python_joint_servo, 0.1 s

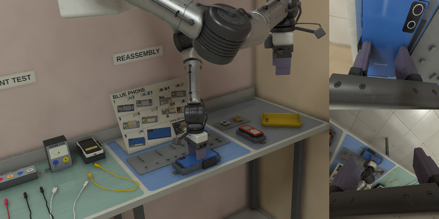R joints 56 12 -71 86 56 -97 66, 508 3 443, 0 0 -100, 0 -100 0, 94. L joints 25 26 -104 73 27 -45 -55, 216 161 51, 0 0 -100, -65 76 0, 44. Torso joints 737. Camera 398 -1025 721, -23 90 -36, 97 20 -10
right.servo_j([0.977, 0.213, -1.244, 1.505, 0.976, -1.688, 1.158])
right.gripper.move(0.094)
left.servo_j([0.438, 0.447, -1.822, 1.266, 0.464, -0.785, -0.966])
left.gripper.move(0.044)
torso.move(0.737)

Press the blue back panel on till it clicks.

right.servo_j([0.977, 0.215, -1.244, 1.507, 0.976, -1.690, 1.158])
left.servo_j([0.430, 0.426, -1.822, 1.223, 0.470, -0.763, -0.975])
